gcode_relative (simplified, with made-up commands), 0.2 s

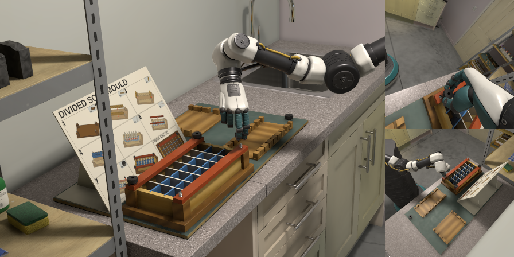R 574 -317 139, 0 1 -100, 28 96 0, 18, tips 15 28 124, 24 59 126, 6 61 125, -10 43 56, -22 42 51. Base. Camera 1198 1099 815, -30 -87 -39, -94 35 -6

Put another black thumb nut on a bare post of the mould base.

G91 G1 X-1.1 Y-0.4 Z-2.5 A-0.6 B0.0 C5.8 S2.6
